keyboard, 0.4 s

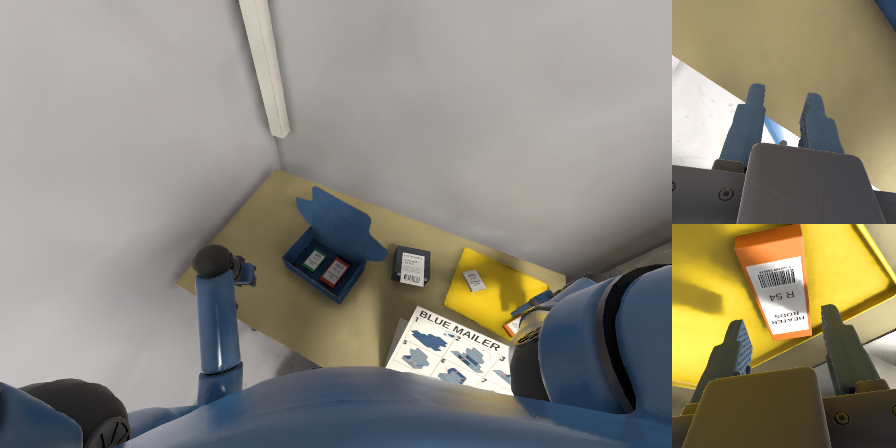R 599 855 201, -36 92 -17, 42 0 -91, 56. L -264 723 284, 0 98 19, 100 0 1, 30. Base. Head -6 56. Camera 1759, 0 83 56, 100 0 0

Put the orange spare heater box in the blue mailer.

R> d2 f16 s1 e1 l1 x6
